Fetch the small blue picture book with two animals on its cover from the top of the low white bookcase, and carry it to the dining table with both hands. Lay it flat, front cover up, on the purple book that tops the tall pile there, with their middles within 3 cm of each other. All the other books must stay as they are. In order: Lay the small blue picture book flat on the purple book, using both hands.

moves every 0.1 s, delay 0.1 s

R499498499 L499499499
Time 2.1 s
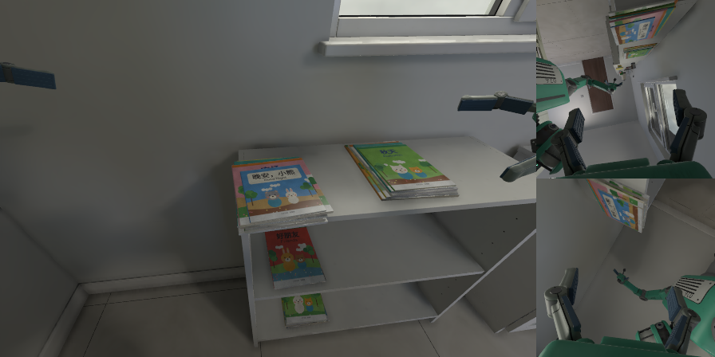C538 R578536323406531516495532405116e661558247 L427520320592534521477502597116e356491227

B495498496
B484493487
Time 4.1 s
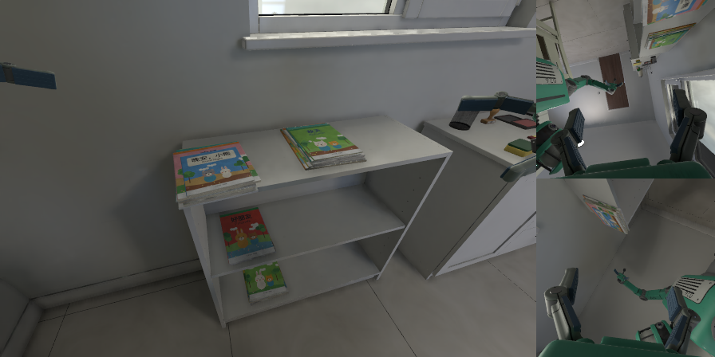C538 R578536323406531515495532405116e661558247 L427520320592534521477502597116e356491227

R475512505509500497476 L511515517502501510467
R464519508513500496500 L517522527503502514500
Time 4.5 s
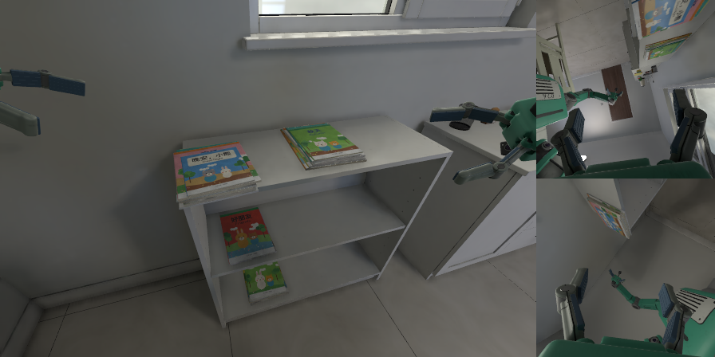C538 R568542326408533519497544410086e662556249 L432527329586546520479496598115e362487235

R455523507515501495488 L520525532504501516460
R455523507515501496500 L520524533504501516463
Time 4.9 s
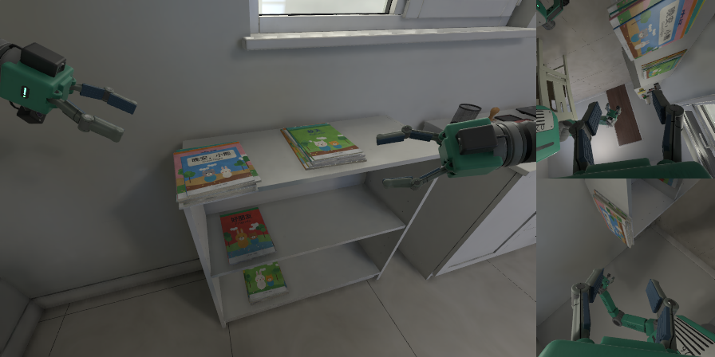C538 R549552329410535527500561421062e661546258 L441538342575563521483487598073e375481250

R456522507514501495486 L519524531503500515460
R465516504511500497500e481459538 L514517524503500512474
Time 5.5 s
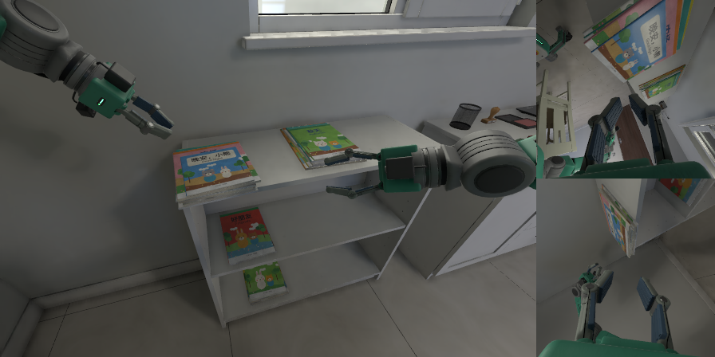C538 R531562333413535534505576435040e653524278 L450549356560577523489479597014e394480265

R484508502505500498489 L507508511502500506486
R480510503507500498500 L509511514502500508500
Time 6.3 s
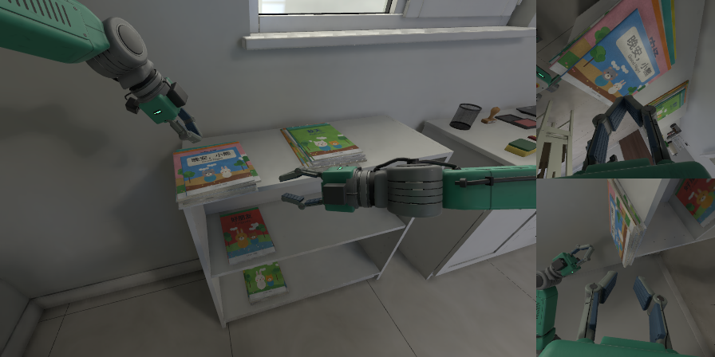C538 R508575338416532544513590459029e636549302 L460564373533590528501470596000e422486280

R473515510517500495500e473553512 L510522518504501518500
R478512509517500495500e476558502 L507520513504501518500
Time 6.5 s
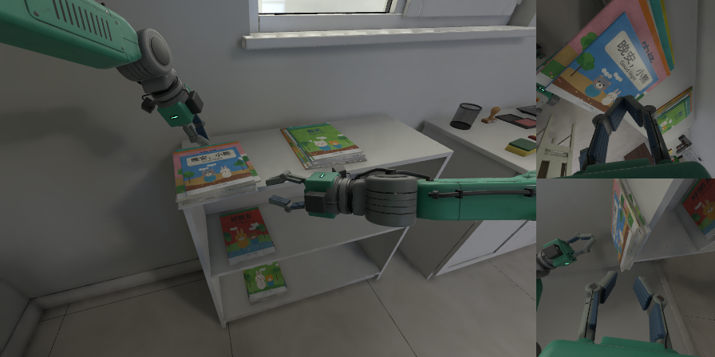C538 R502578340417530547517594470029e631559305 L462568378521593530505468595000e432489283

R486509508515501495500e482552495 L504515507504501515500
R492506506512501496500e488542491 L502510503504501512500
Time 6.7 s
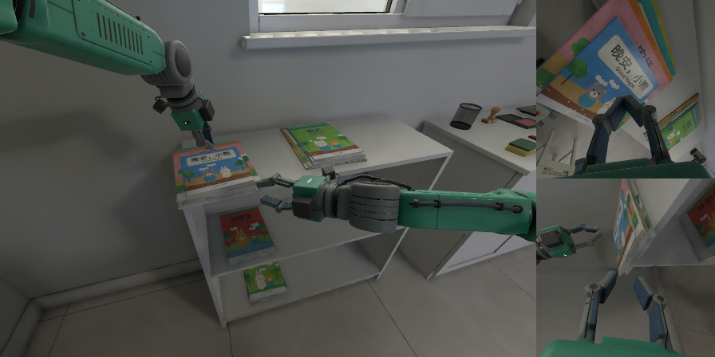C538 R499580342418527551520596480029e627570304 L464572380511594532510467594000e439491284

R496502503507500497500e493525493 L500505500503501507500
R498500501503500499500e497510497 L499501499501500503500
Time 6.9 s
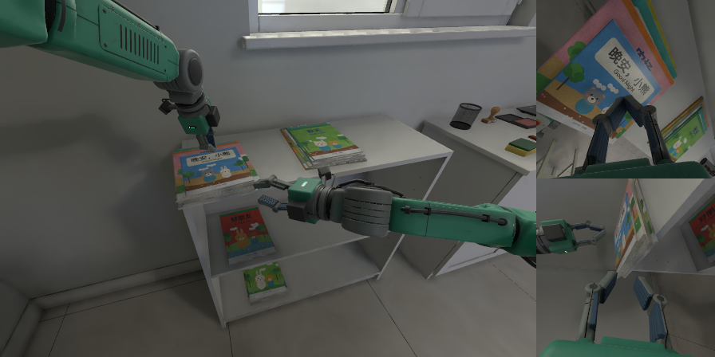C538 R498581343419526552521596485029e625574303 L464574380506594534512466593000e441492284

hold
hold
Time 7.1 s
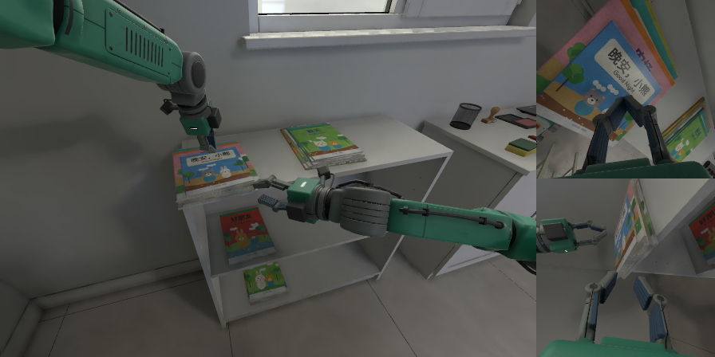C538 R498581344419526552522597486029e625576302 L464574380505594534513466593000e442492284

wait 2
R499498498 L499498497
R499498497
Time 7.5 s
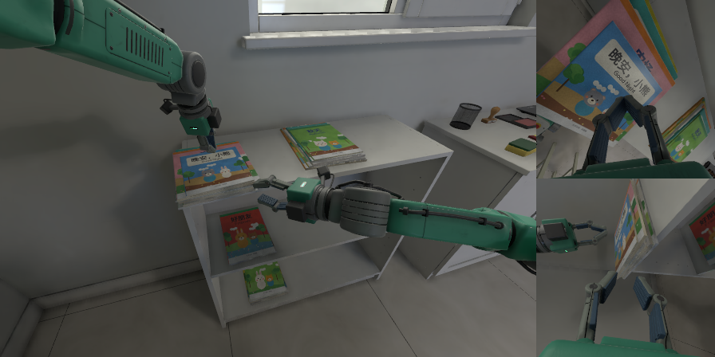C538 R498581344419526552522597486029e625576302 L464574380505594534512466593000e443492284

L499497497
hold
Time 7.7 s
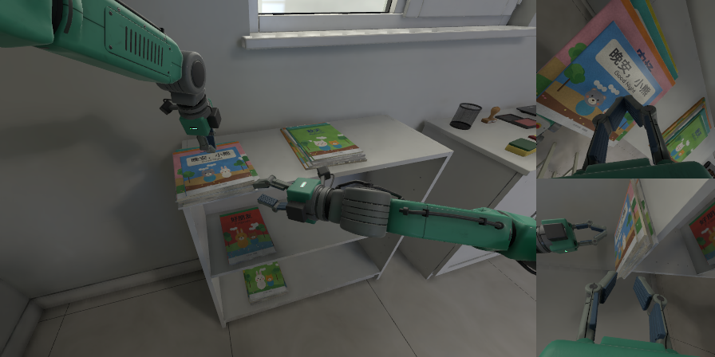C538 R498581343419526552522597486029e625576302 L464574380505594534512466593000e443492284

hold
hold
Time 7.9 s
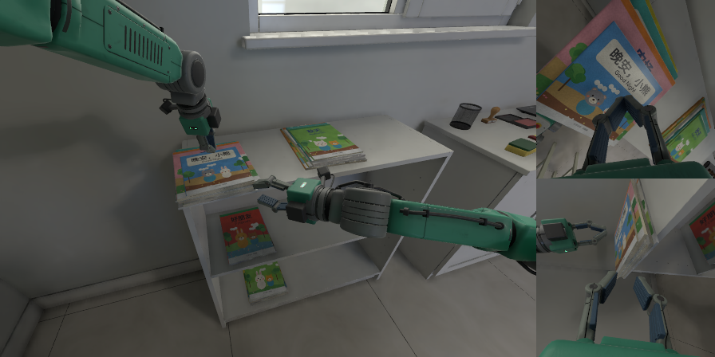C538 R498581343419526552522597486029e625576302 L464574380505594534512466593000e443491284

L500508498500501500500
R500498499 L500517498
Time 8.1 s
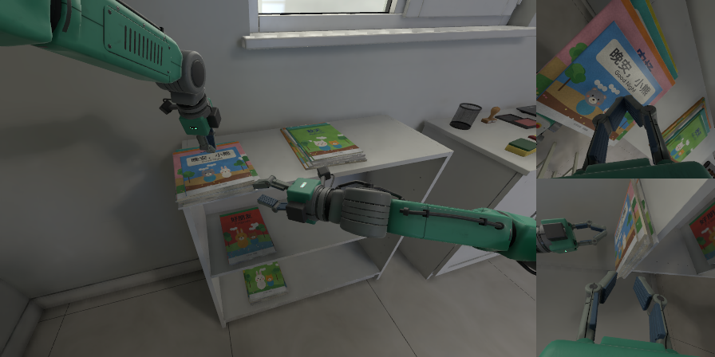C538 R498581343419526552522597486029e625576302 L464574380505594534512466593000e443491284

L500523498
L500520498500501500500
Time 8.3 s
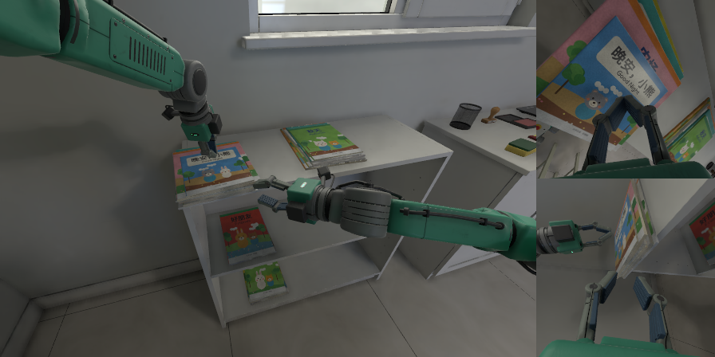C538 R498581343419526552522597486029e625576302 L464579380505594534513466593000e443493285

L500516498
L500512497e498510506
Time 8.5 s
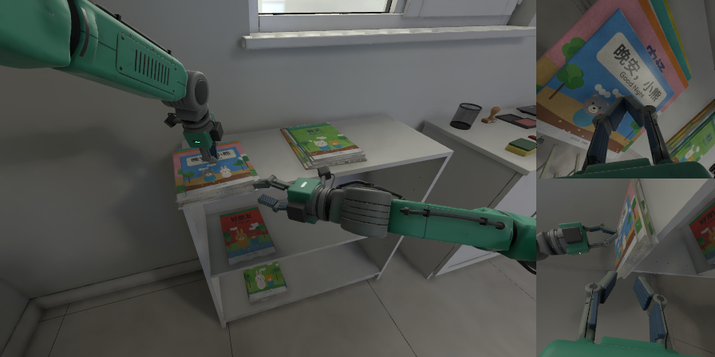C538 R498581343419526552522597486029e625576302 L464583379505594533514466593000e443495286

L501506493e500503502
L504503487e502496497
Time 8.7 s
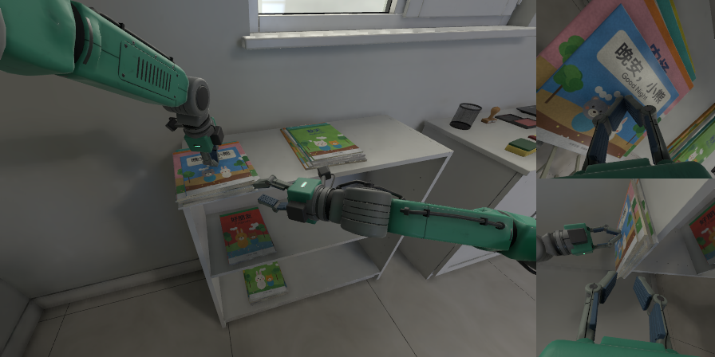C538 R498581343419526552522597486029e625576302 L464585380505594534514466593000e443496286

L507503479e506491494
L509503474e507488491
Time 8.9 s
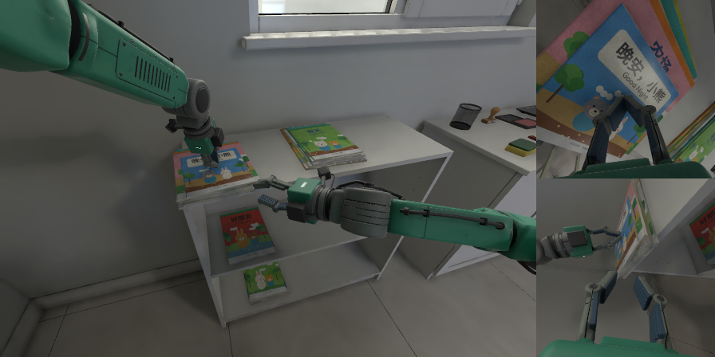C538 R498581343419526552522597486029e625576302 L465585377505594534514465593000e443495285

L508503476e505489492
L506501480e501492495
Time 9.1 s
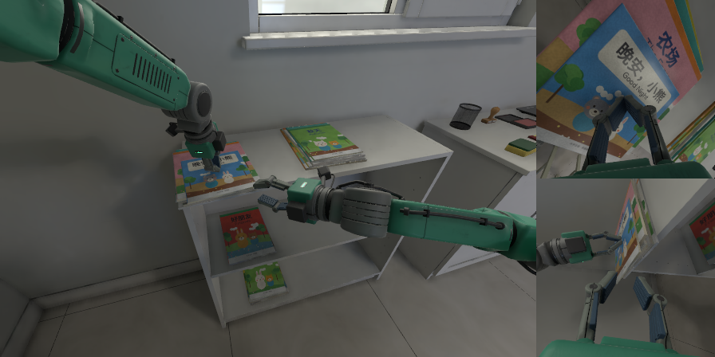C538 R498581343419526552522597486029e625576302 L467585372505594534514465593000e444491283

L503492484501500500500e496490494
Re499506498 L501482485503500499510
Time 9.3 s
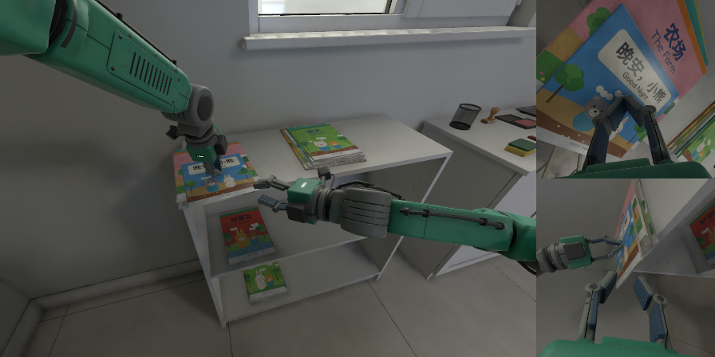C538 R498581343419526552522597486029e625576302 L468585369505594534514465593000e445489281

L499474478509501498508
R499498498e499508496 L498473468515501497517
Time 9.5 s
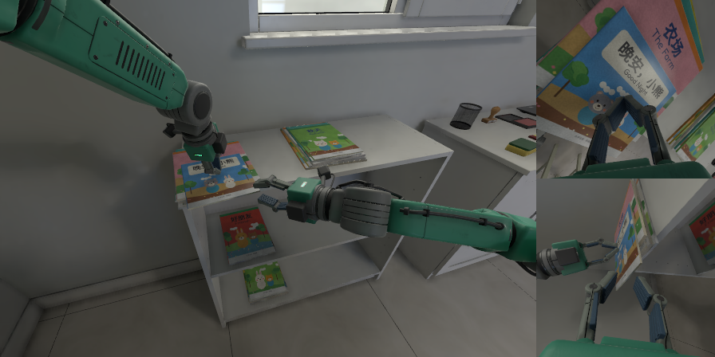C538 R498581343419526552522597486029e625577302 L468581366506593538514462591000e444484278

R499499498e498509496 L497479458519502496500
R499502499e497509496 L497487458518502496500
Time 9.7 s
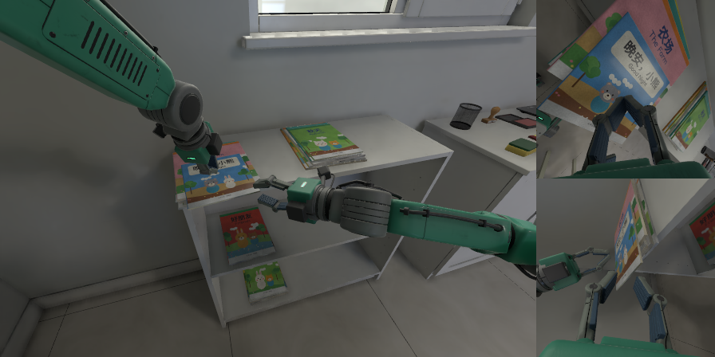C538 R498581343419526552522597486029e624578301 L468576359508587549514451586000e445476271

L498494472511501498500
L499497489
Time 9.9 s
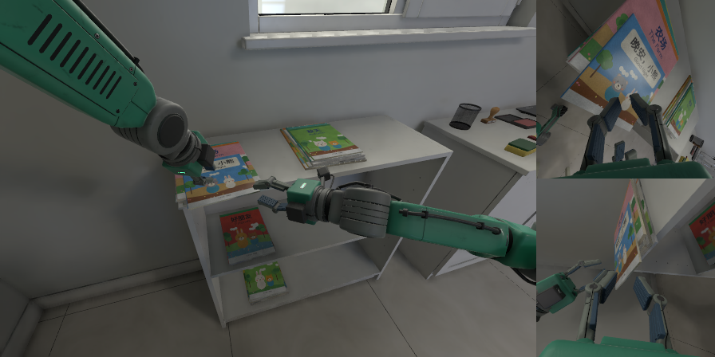C538 R498582344419526552522597486029e624581301 L467574350511580560514439578017e449468261

hold
hold
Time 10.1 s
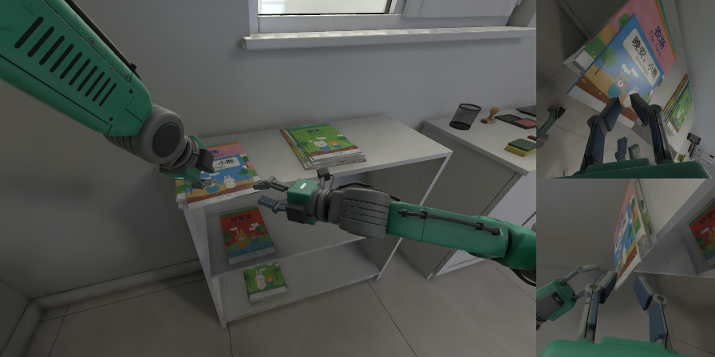C538 R498582344419526552522597486029e624581300 L467574350511579560514439578017e450468260

hold
hold
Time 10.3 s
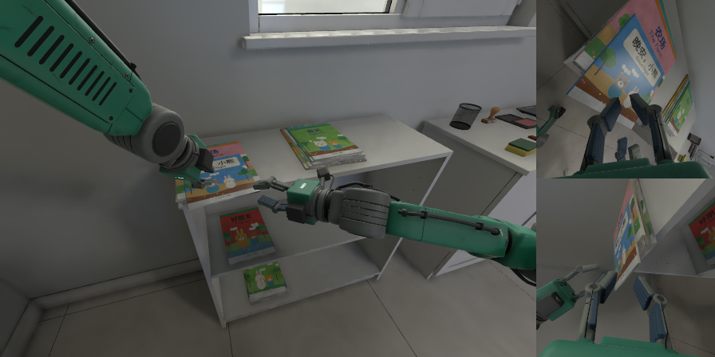C538 R498582344419526552522597486029e624581300 L467574350511580559514439578017e450468260

hold
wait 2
R499499499 L499499496502500499510e494501503
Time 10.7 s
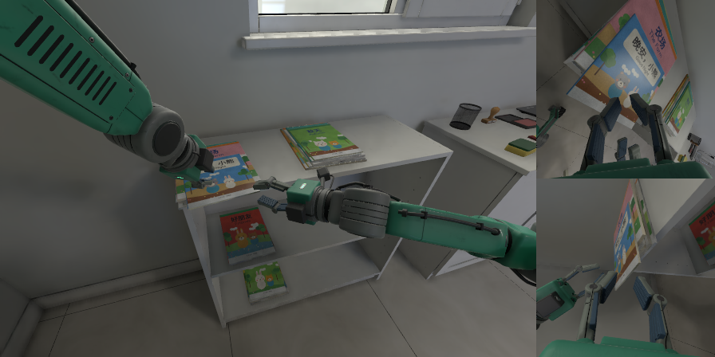C538 R498582344419526552522597486029e624581300 L467574350511580559514440578017e450468261

R498502500 L498502483508501498500e467497504
R497506501e496510496 L496505467515501497512e439498509
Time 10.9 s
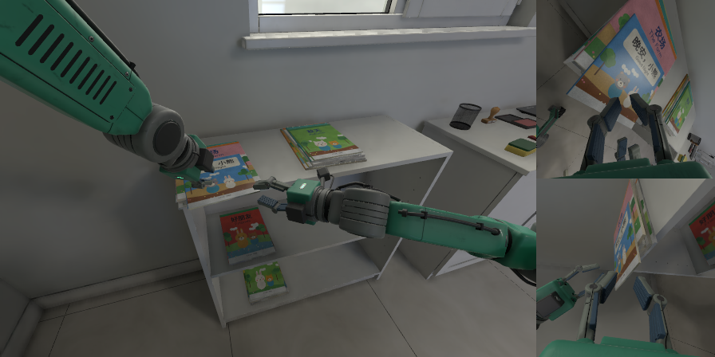C538 R498582344419526552522597486029e624581300 L468574350512579560514439578017e449468261

R495509502e494512496 L491510458520500498500e425507517
R492509503e493509499 L489513460520500499500
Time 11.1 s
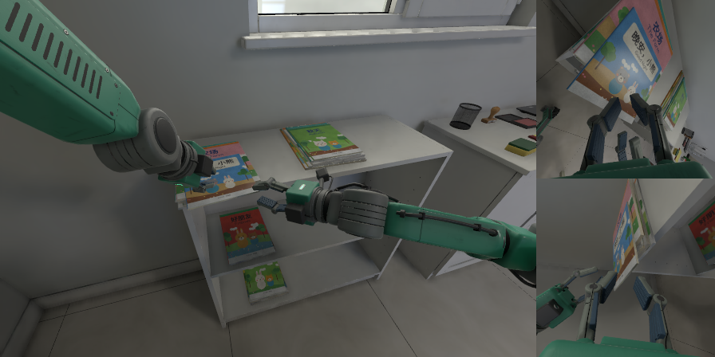C538 R497583344419526552522597486029e622582300 L468574345516573566513432572022e439467261

R491507507500501500500 L497515475520502497500
R492505509500501500500 L500517483520502496500
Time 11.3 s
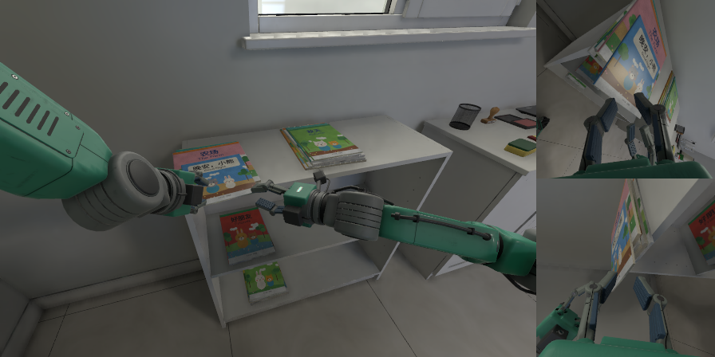C538 R496586345419526552522597486029e622584300 L466577337515563576512422562029e426470266

R491503511 L500517491520503495500
R490501512 L498516498520503495500
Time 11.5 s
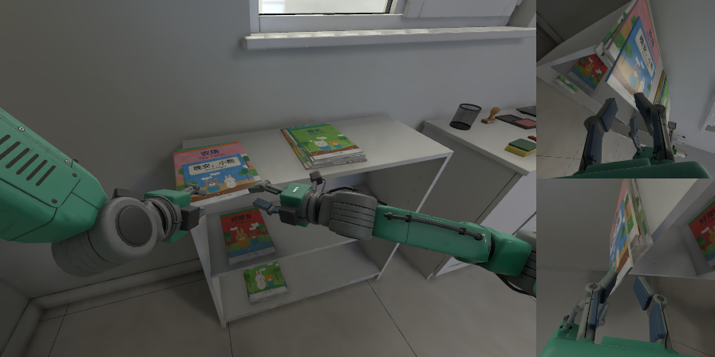C538 R495587347419526553522597486029e620585300 L466581333517552584511414551029e422477272

R489500514 L496514509518502496500
R490499513 L494512518515502496500
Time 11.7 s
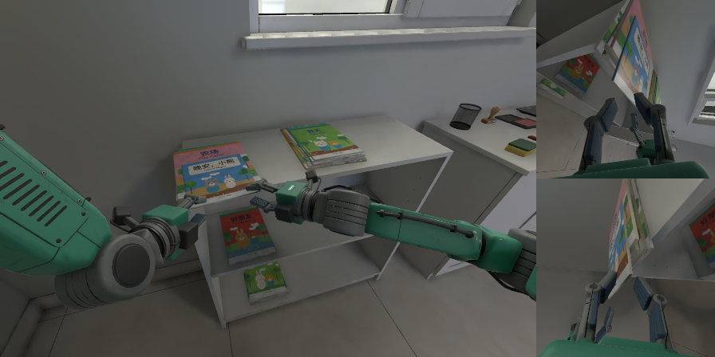C538 R493588350419526553522597486029e618586302 L465584333520539590509408538029e419486280

R492499509 L493507524509501498500
R496498505 L492502524
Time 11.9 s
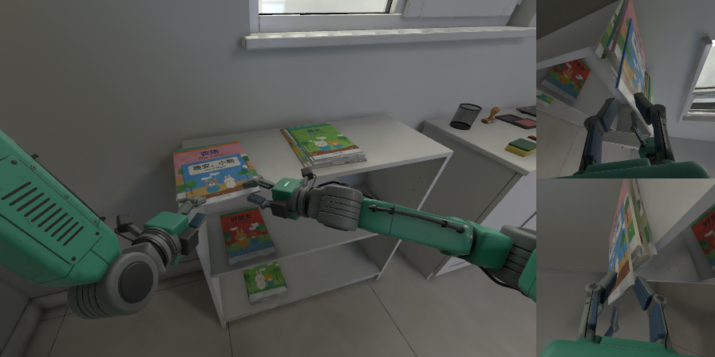C538 R491588353419526553522597486029e615586303 L464587337522529593507404528029e418493285

L496498515
R499498499 L498498505
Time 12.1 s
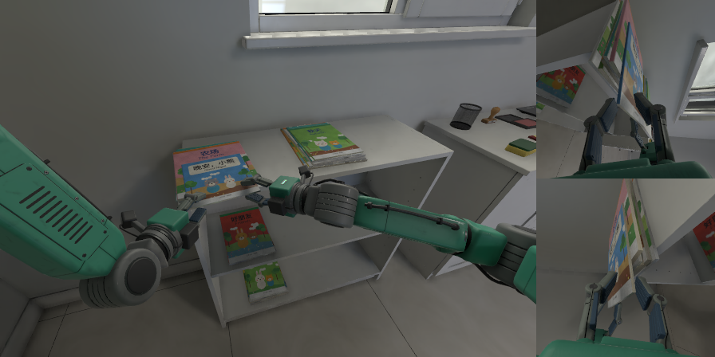C538 R490588354419526553522597486029e615585304 L463588342522526594507403525029e417496286

hold
hold
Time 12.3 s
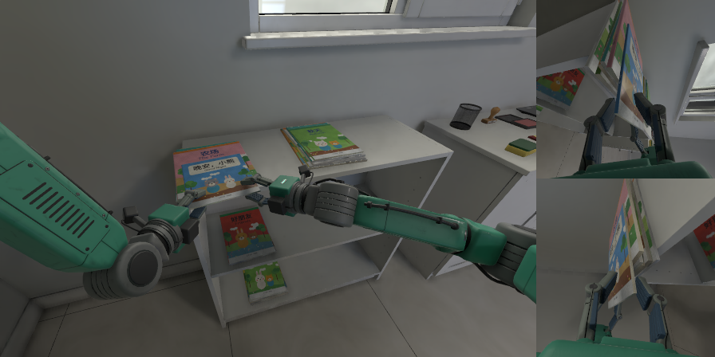C538 R490588354419526553522597486029e614585304 L462588344522526594507404525029e417496286

R500499499500501500471 L499499498500500499471
hold
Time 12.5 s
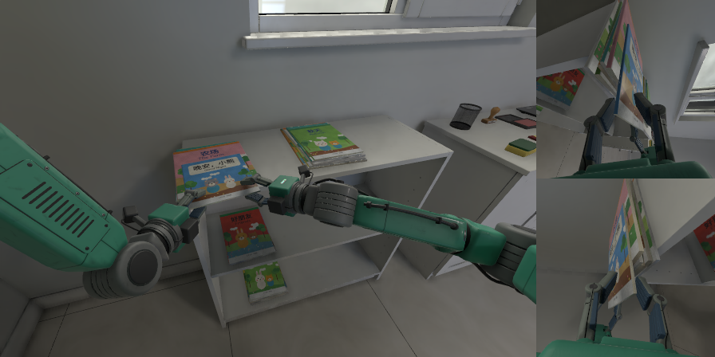C538 R490588354419526553522597486029e614585304 L462588344522526594507404525029e417496286

hold
R499498499
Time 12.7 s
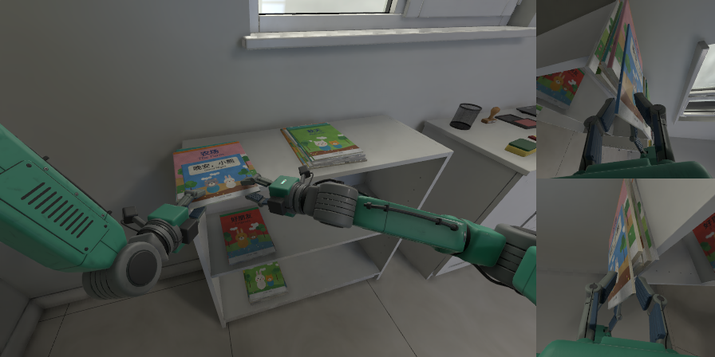C538 R490588354420526553521597485029e614586304 L462588344523526594506403526028e416496286

hold
hold
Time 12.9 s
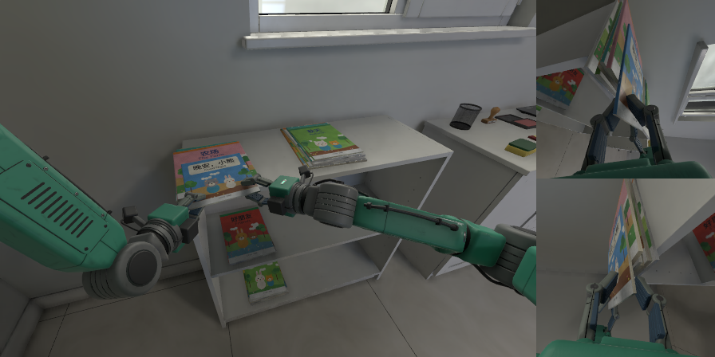C538 R490588354420526554521597485017e614586304 L462588344523526594506403525006e416496286

hold
hold
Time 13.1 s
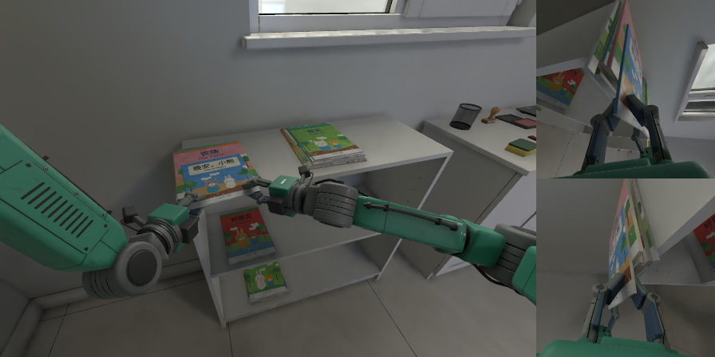C538 R490588354420526554521597486005e614586304 L462588344523526594506403525005e416496286

R499497499 L500499499
R499491499 L500492499
R499482498 L499483499500501500500
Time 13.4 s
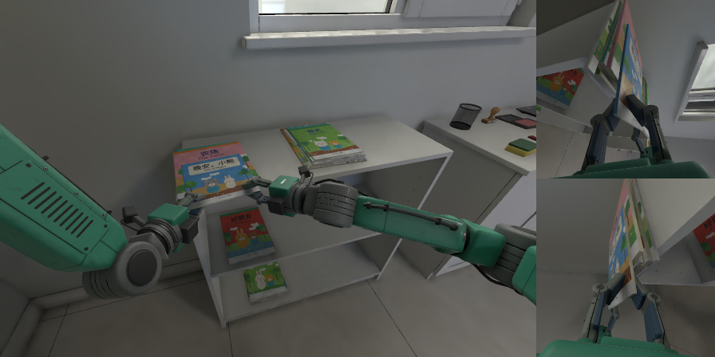C538 R490588354420526553522597485005e614586304 L462588344523526594506403525005e416496286

R499468496501503500500 L498468499501503501500e495473483
R498457493501505500500 L496458499501506501500e489465474
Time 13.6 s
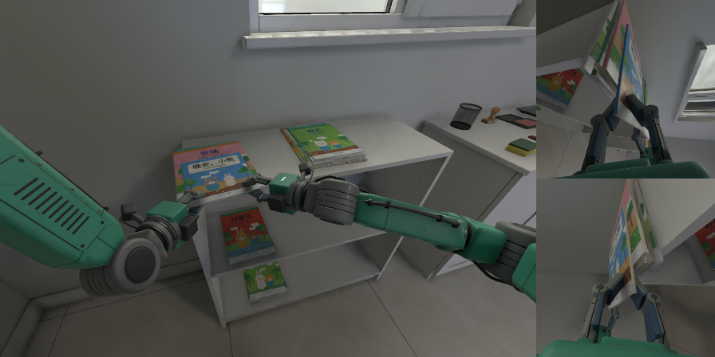C538 R490585354420526554521597485005e614584305 L462585344523526594506403526005e416493284

R497451491500508500500 L494452500500509500500e480463467
R496453490500510499500 L493454500500510500500
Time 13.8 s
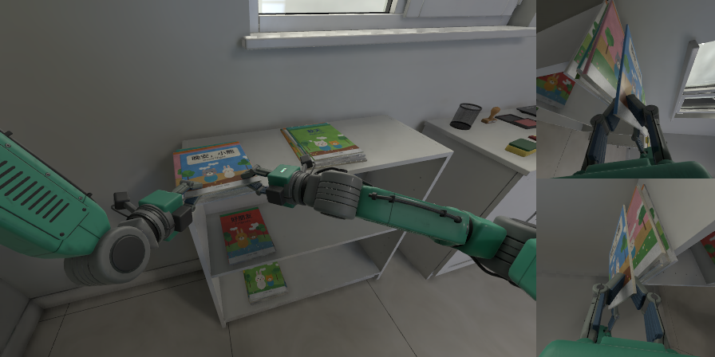C538 R490577353422525557520597485005e612583307 L462577344527526593507403525005e413486279

R497459491500508499500 L495460500501509501500
R499468494501505500500 L498469499501505501500
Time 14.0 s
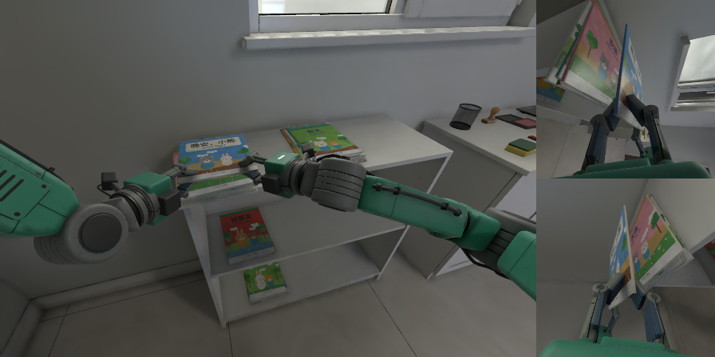C538 R489568352427526563519597483005e608581310 L460568344534526590508403525005e407479271

R501481497 L500481499
R501492498 L501492499500501501500
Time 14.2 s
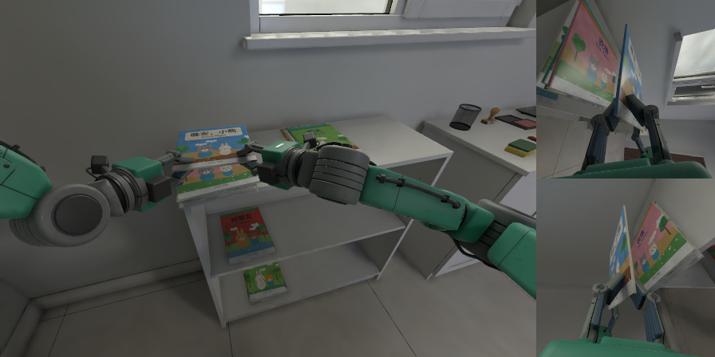C538 R489561350429526566519597482005e606579313 L460561344538526589509403524005e405476266

hold
R500499499500500499500
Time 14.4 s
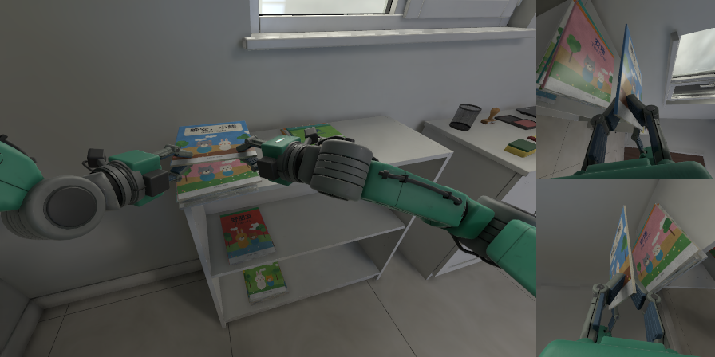C538 R489559350430525566518597482005e605578313 L460559344538526589510403524005e404474265

hold
hold
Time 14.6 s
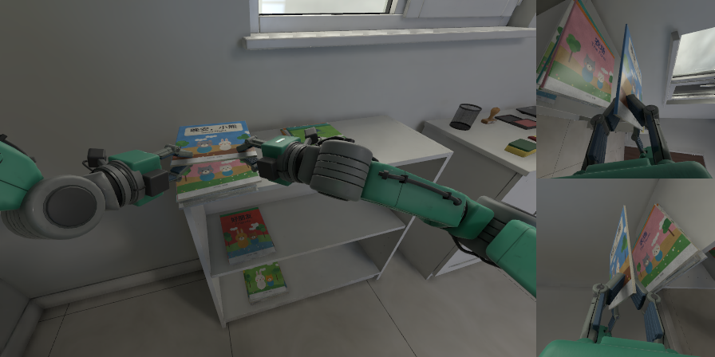C538 R489559350430526566518597482005e605578313 L460559344538526589510403524005e404475265

B500499499
B503496493
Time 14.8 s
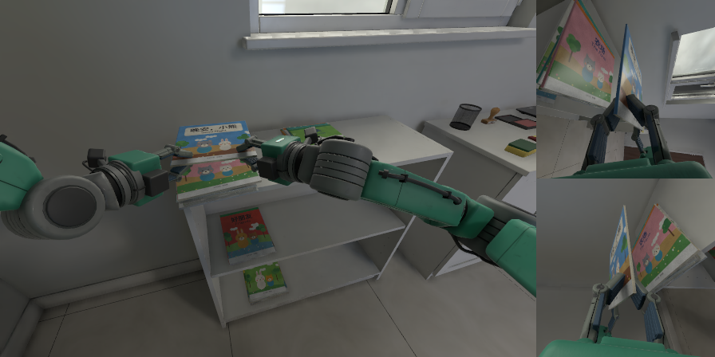C538 R489559350430526566519597482005e605578313 L460559344538526589509403524005e404475265

B508491481
B513485467
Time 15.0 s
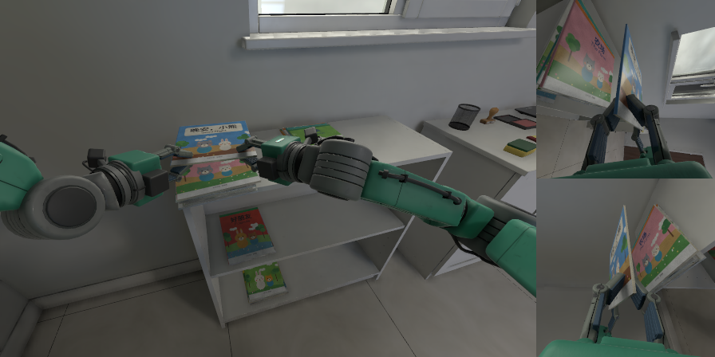C538 R489559350430526566519597482005e605578314 L460559344538526589509403524005e405475265

B518478454
B523472442
